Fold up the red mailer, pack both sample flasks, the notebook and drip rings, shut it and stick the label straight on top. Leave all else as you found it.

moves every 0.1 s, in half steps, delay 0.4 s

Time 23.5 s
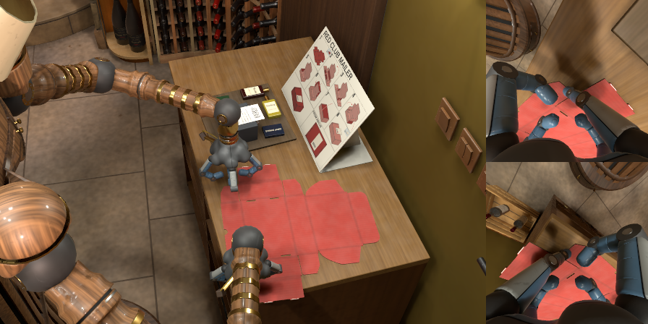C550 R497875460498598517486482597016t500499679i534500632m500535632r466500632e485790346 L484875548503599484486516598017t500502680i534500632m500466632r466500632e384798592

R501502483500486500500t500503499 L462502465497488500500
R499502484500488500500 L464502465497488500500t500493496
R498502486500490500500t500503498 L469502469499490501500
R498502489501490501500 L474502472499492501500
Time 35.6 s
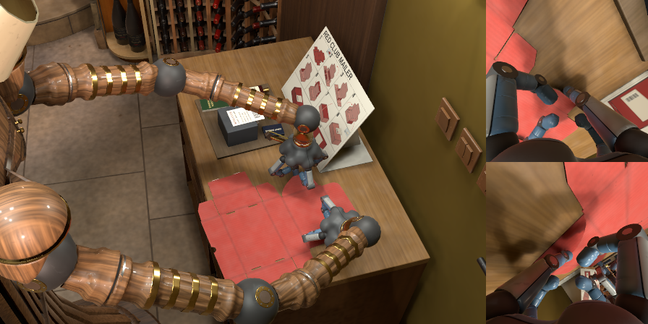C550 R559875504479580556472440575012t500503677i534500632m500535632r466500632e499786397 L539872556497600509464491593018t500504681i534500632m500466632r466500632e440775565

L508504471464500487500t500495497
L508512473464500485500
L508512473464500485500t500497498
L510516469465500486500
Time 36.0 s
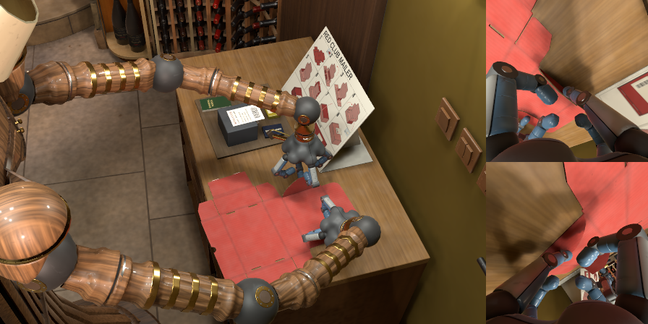C550 R559875504479580556472440575013t500502677i534500632m500535632r466500632e499786397 L542866548503600493464508593016t500502679i534500632m500466632r466500632e438774568

Rt500481509 L510524469465500486500
L508534473468500486500
L505540482473500489500
Rt500479510 L502534487482500492500
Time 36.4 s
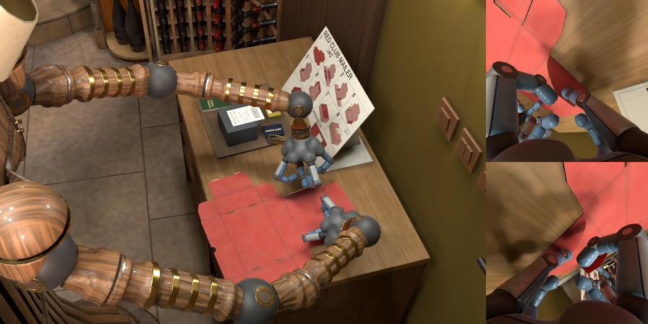C550 R559874504479580556472440575013t500502677i534500632m500535632r466500632e499786397 L545868541513593467466536587013t500499677i534500632m500466632r466500632e433782570

L499516493t500501501
Lt500503502
Rt500481509 Lt500504503
Lt500506504
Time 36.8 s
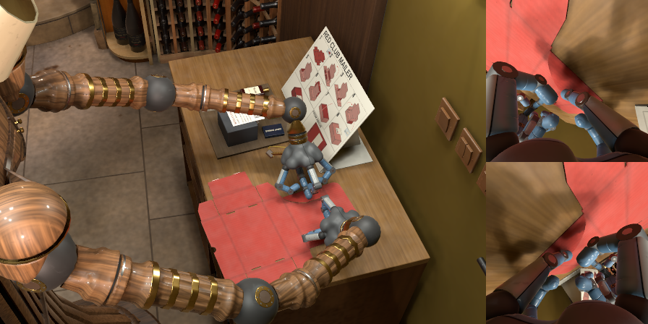C550 R559875504479580556472440575013t500502677i534500632m500535632r466500632e499786397 L547875535520582447471557577010t500495676i534500632m500466632r466500632e431790565

Rt500482509 Lt500508505
Lt500510506
Rt500481509 Lt500512507
R497486494493498498500t500479509 L497478500504500502500t500513507
R499444490487498495500e520460484 L494436503508498503500e493474534
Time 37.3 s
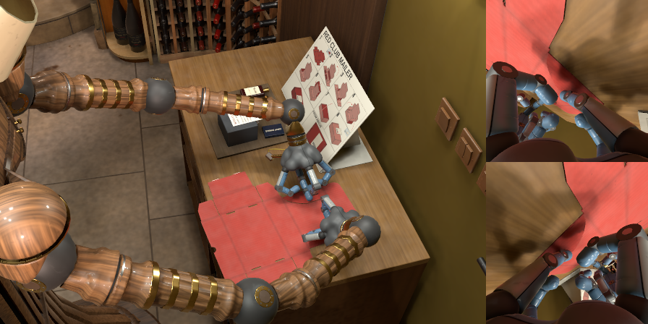C550 R559874504479580557472440575013t500502677i534500632m500535632r466500632e499786398 L547876535521581445471559576007t500493674i534500632m500466632r466500632e431792563

R499424487485494492500e526444481 L481412504510494505500t500510505
R498432489485488490500t500496502e523446498 L460416501508486503500t500504502
R495450491486482488500t500505499 L448432497504480502500t500501501
R496464493485478487500t500514495 L441444495500474500500t500495497
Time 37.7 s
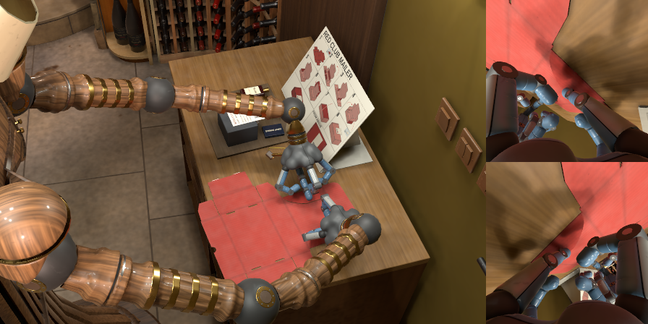C550 R559872503479581554471442576023t500491683i534500632m500535632r466500632e500786397 L547872535521582447471557576016t500502680i534500632m500466632r466500632e430792564

R497476494485474487500t500515494 L435456489499470499500t500493496
R499484493483472488500t500512494 L434472479496468496500
R499484490482472487500 L440482474496466493500t500497498
R497482491484472485500 L444492470495466491500e419554499
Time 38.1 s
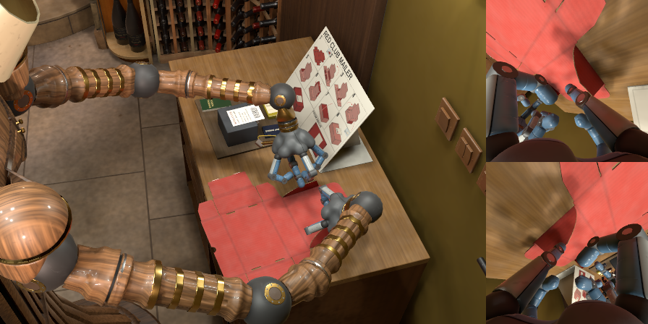C550 R559859501482588543458453578030t500485686i534500632m500535632r466500632e505775392 L539856535526585454460553575022t500508683i534500632m500466632r466500632e419790578

R496480490485472484500 L449500466493468487500t500499500e423560485
R496482490484472485500 L452504463495468486500
R496482490484472485500e507466531 L455506463495466486500
R496484490484472485500 L456506464495466486500
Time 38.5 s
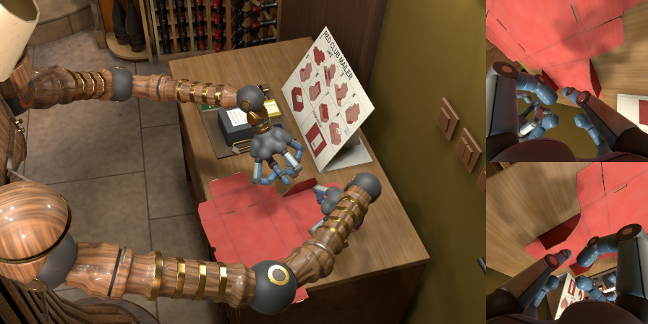C550 R559856499484595528438468572015t500500679i534500632m500535632r466500632e507768397 L526850531541582461445557561015t500501679i534500632m500466632r466500632e398800584

R496484490484472485500 L455506463495468486500
R496484493485472487500 L455506463496468487500
R497484491485472487500 L455506463496466487500e432564410
R496488493489482488500 L456506464496466487500e437544430
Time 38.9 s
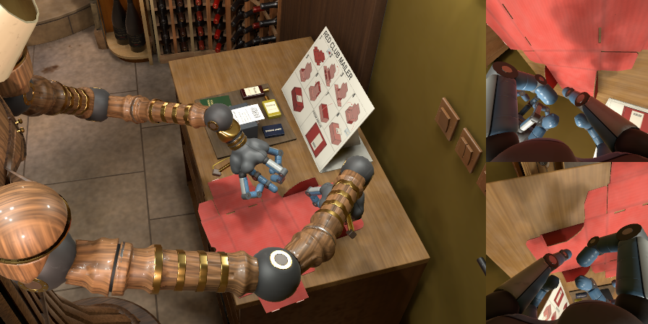C550 R559852496490599514421484559015t500500678i534500632m500535632r466500632e509760401 L517851524559575471438565543015t500500679i534500632m500466632r466500632e380815578

R496494496495494494500 L456508464496466487500e445528450
L456508464496466487500e449524452
L457508463496466487500e458518457
L470506473497476491500e477508478
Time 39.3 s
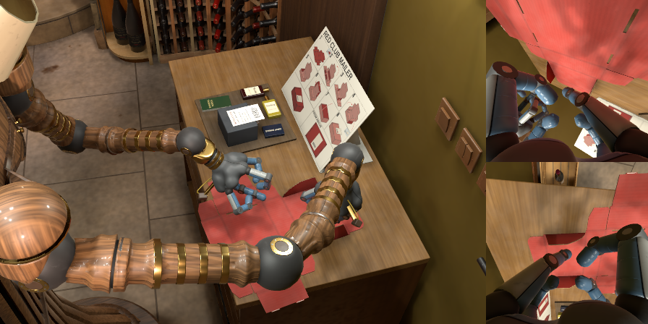C550 R559849495499600502409499542015t500500678i534500632m500535632r466500632e511754404 L507851516573567485437574524015t500500679i534500632m500466632r466500632e362831559

L485504487
hold
hold
hold
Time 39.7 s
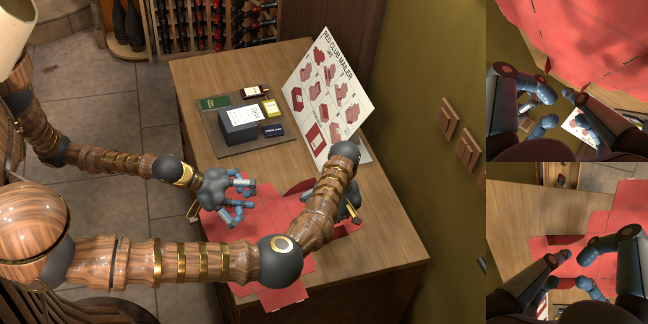C550 R559849494501600500409500541015t500500678i534500632m500535632r466500632e511753404 L499852509581558502442581505015t500500679i534500632m500466632r466500632e350836549

hold
hold
L497500500
hold
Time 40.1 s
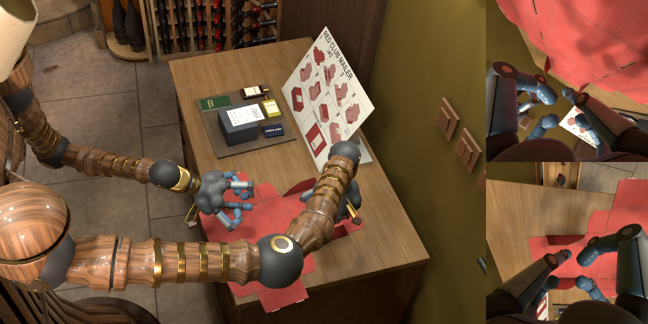C550 R559849494500600500409500541015t500500678i534500632m500535632r466500632e511753404 L498853509581558503441581504015t500500679i534500632m500466632r466500632e349836549

L497500500
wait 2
L479502484497486494500e496500501
L462506468496472487500e496498504
R497496497 L456504464496466484500e504500502
L460504466496468487500e516502496
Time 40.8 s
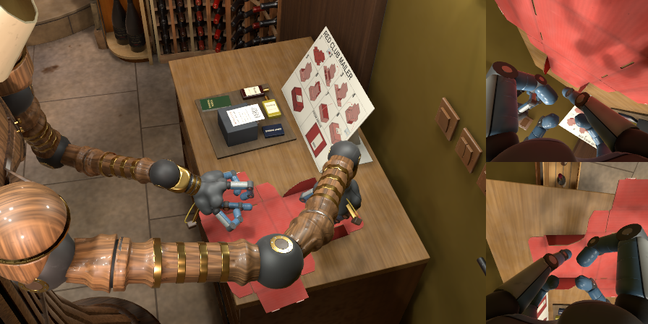C550 R559849494501600500409500541015t500500678i534500632m500535632r466500632e511753404 L498853509581559503441581505015t500500679i534500632m500466632r466500632e349836549

L474502478497480491500e514502492
L492500491500492497500e507502493
hold
hold
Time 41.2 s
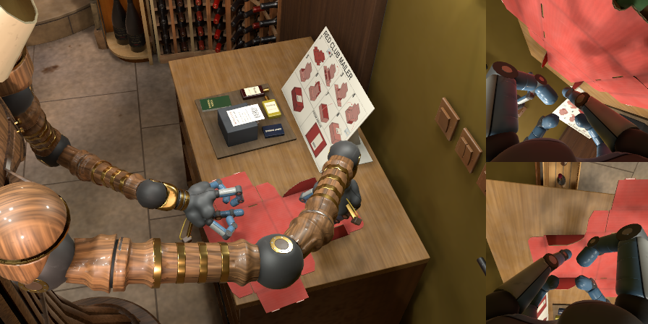C550 R559848494501600500409500541015t500500678i534500632m500535632r466500632e511753404 L490854503584552518449586491015t500500679i534500632m500466632r466500632e348836550

R497498500 Lm500500501
Lt500495497i496499512m500504513r504500512
Lt500490494i492498535m500508535r508499535
Lt500478486i495496549m499505549r505497549
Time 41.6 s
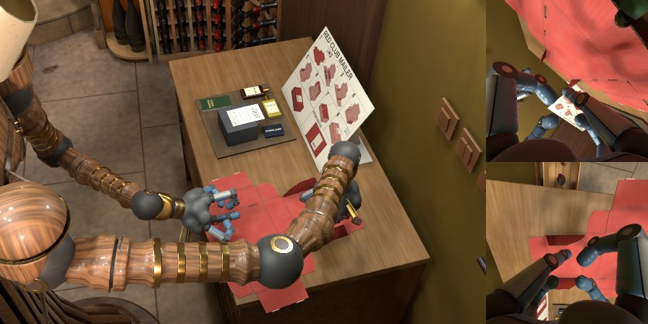C550 R559849494500600500409500541015t500500678i534500632m500535632r466500632e511753404 L489854502584550523452587488015t500500679i534500632m500466632r466500632e349836550

Lt500476483i505496542m499495542r495497542
Lt500482487i500497521m499500521r500498521
hold
Lt500496497
Li498499500m500502500r502500500
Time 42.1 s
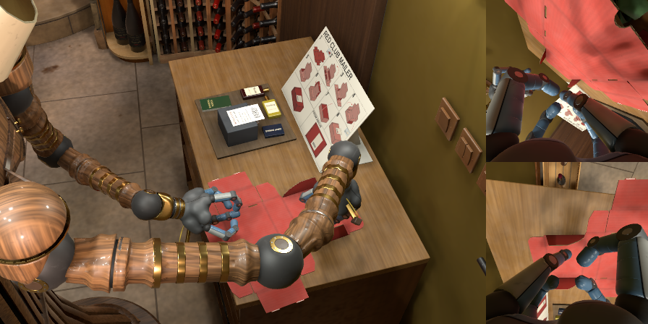C550 R559849494501600500409500541015t500500678i534500632m500535632r466500632e511753404 L489854502584550523452587488000t500489672i530498668m500470668r469499668e349836549

Rt500499501i500500501m500500501r499500501
Rt500484506i504500513m500504513r495500513 Lt500500499
Rt500448513i524500537m500524537r476500537 Lt500501500
Rt500420508i555500545m500555545r445500545 Lt500498498
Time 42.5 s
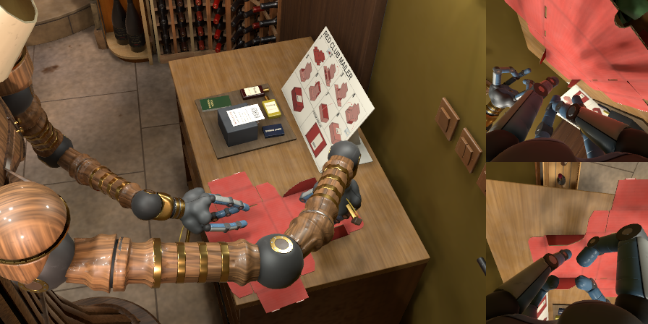C550 R559849494501600500409500541015t500500678i534500632m500535632r466500632e511753404 L489854502584550523452587488000t500472661i532495689m499465690r468497689e349836549

Rt500413495i569500531m500568531r432500531 Lt500499499
Rt500443489 Lt500495496m500503499
Rt500471490i526500499m500525499r474500499 Lt500499499
Rt500489495m500508498 Lt500498499m500503500
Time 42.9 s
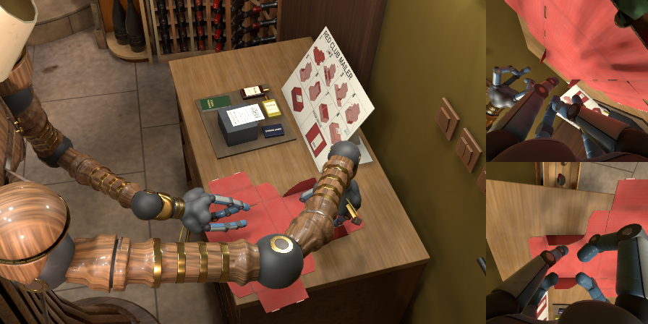C550 R559849494501600500409500541039t500481686i540500648m500540648r460500648e511753404 L489854502584550523452587488000t500473661i532495689m499464690r468497689e349836550

Lt500498498m500502500
hold
R497506500t500514500i495500500m500495500r505500500 Lt500500499m500505499
R497522500i489500500m500489500r511500500 Lt500499499m500504499
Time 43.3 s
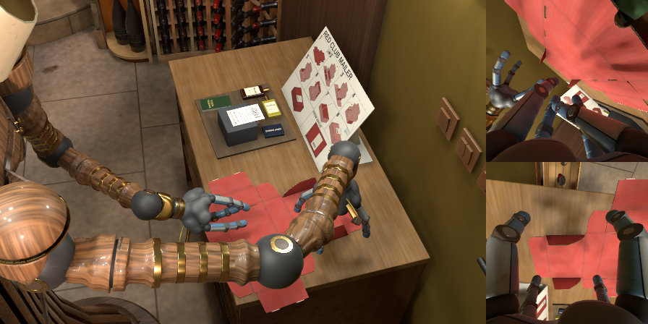C550 R559849494501600500409500541191t500396681i607500680m500607680r393500680e511753404 L489854502584550523452587488000t500472660i532495689m499464690r468497689e349836550

R497534500i489500500m500488500r512500500 L497514500m500504499e508496512
R497538500t500505499i490500499m500489499r511500499 L497542500t500499499e516488529
R499538501i490500500m500489500r511500500 L497560500e512490524
R499536501t500503500i489500500m500488500r511500500 L497564503t500499498e501496510
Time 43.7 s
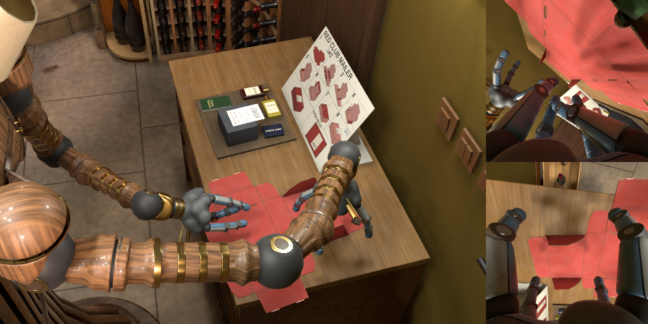C550 R559849494501600500409500541195t500394679i608500679m500608679r392500679e511754404 L489854502584550523452587488000t500472661i532494689m499463691r468497689e349836550

R499534499500500500500t500505500i489500500m500487500r512500500 L497560503t500500499
R496534498t500507500i489500500m500488500r512500500e492516515 L496552501t500501500
R496536498t500508500i489500500m500488500r512500500 L497544500t500498499
R497536500t500508500i489500500m500488500r512500500 L497534500
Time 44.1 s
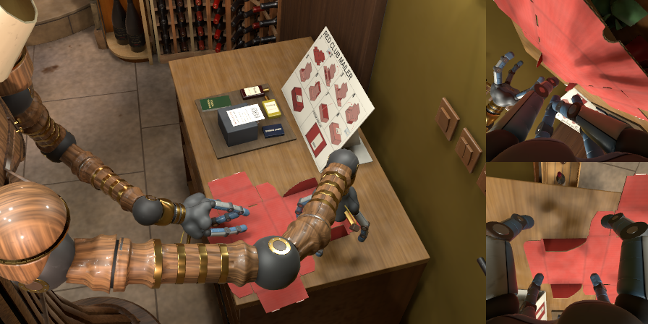C550 R559858494500600500409500541166t500407679i594500679m500593679r407500679e509758406 L489862502584550523452587488000t500473661i532494689m499464690r468497689e351834554

R499528501t500508500i489500500m500488500r512500500 L499524499m500503500
Rt500509500i488500500m500488500r512500500 L497524500t500499499
Rt500509500i488500500m500488500r512500500 L499524501t500499499i501503501m500503499r501505500
R500498497t500502500i495500500m500495500r505500500 Lm500502499r501506501
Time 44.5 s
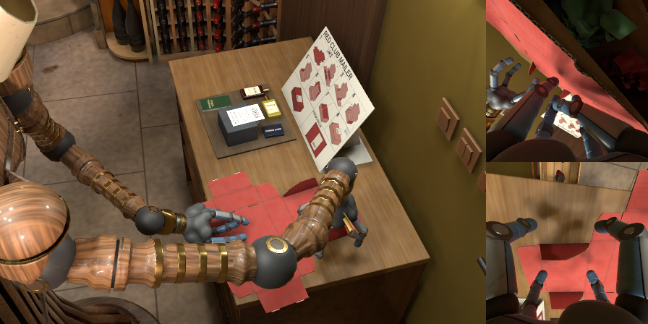C550 R559866494500600500409500541144t500414679i580500679m500578679r422500679e508762409 L488874502584550523452587488000t500474661i532494689m499465690r468497689e351834554

Rt500504500i495500500m500495500r505500500 Lt500499499i501506501r501512501
Rt500504500i495500500m500495500r505500500 Li503508501m500503499r500514501
Rt500505500 Li503510501m500502500r498516501
Rt500505500i495500500m500495500r505500500 Li503511501r498517501
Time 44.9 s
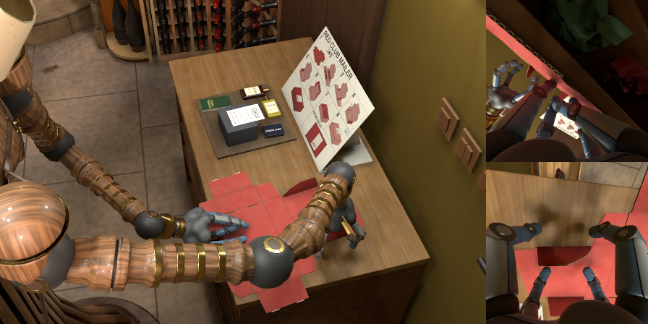C550 R559870495500600500409500541119t500425679i567500679m500564679r436500679e507765410 L488878502584548523453587488000t500474662i531487689m499464691r468487689e351834554

Rt500505500i494500500m500495500r505500500 Lt500499499i502512501m500502500r498518501
Rt500505500i494500500m500495500r505500500 Li502513501m500504499r498519501
Rt500505500i494500500m500495500r505500500 Li502514501r498521501
Rt500505500i494500500m500495500r505500500 Li503515501m500504499r497522501
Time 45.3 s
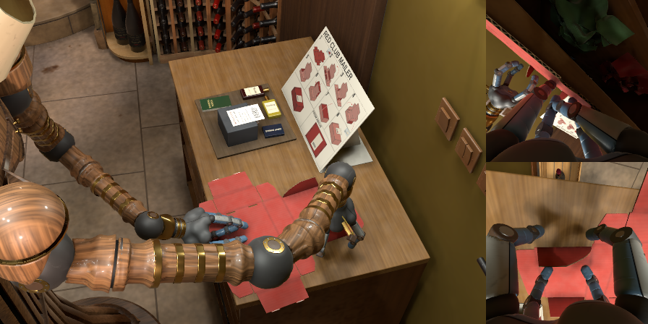C550 R559870494500600500409500541108t500430679i561500679m500558679r442500679e507765410 L488878502585548523453588488000t500473661i531486689m499465690r469487689e351834554

Rt500505500i494500500m500495500r505500500 Li503516501r497522501
Rt500505500i494500500m500495500r505500500 Li502517501r497523500
Rt500505500i494500500m500495500r505500500 Li501518501r497521500
Rt500506500i494500500m500495500r505500500 Li500519501r497522500
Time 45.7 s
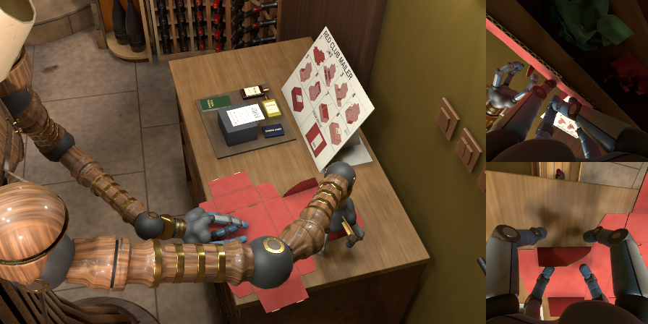C550 R559870494500600500409500541096t500436679i554500679m500552679r447500679e507765410 L488878502585548523454588488000t500473661i531487689m499465690r469488689e351834554

Rt500506500i494500500m500495500r505500500 Li501520501r497522500
Rt500506500i494500500m500495500r505500500 Li503521501r500523500
Rt500506500i494500500m500495500r505500500 Li503522501r500524500
Rt500506500i494500500m500495500r505500500 Li504523501r500525500
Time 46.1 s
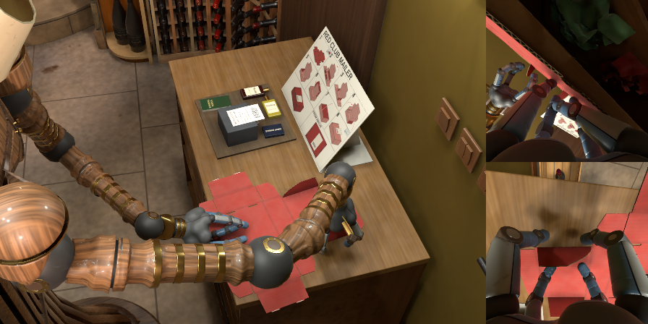C550 R559870494500600500409500541084t500442679i547500679m500546679r453500679e507765410 L488877502585547524454588488000t500473661i531489689m499465690r469489689e351834554

Rt500506500i494500500m500495500r505500500 Li504524500r500526500
Rt500506500i494500500m500495500r505500500 Li505524500m500502499r499527500
Rt500506500i494500500m500495500r505500500 Li505525500r498528500
Rt500506500i494500500m500495500r505500500 Li504525500r497529499
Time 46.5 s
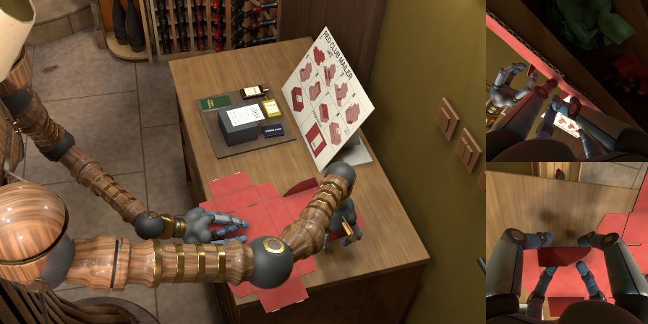C550 R559870494500600500409500541071t500450679i540500679m500541679r459500679e507765410 L488877502585547523454588488000t500473661i531490689m499465690r468491689e351834554

Rt500506500i494500500m500495500r506500500 Li504525500r496529499
Rt500506500i494500500m500495500r506500500 Li504525500r496530499
Rt500506500i494500500m500495500r506500500 Li505525500m500502500r495530499
Rt500506500i494500500m500495500r506500500 Li505526500r494530499
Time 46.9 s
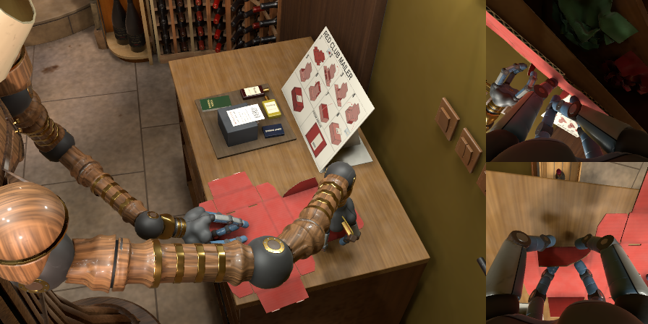C550 R559870494500600500409500541058t500457679i533500679m500535679r465500679e507765410 L488877502585547523455588488000t500473661i531492689m499465690r470492689e351834554

Rt500506500i493500500m500495500r506500500 Lr494531498
Rt500506500i493500499m500495500r506500500 Li505526500r493531498
Rt500506500i493500499m500494500r506500500 Li505526500m500502500r493531498
Rt500506499i493500499m500494499r506500499 Li505526500r492532498
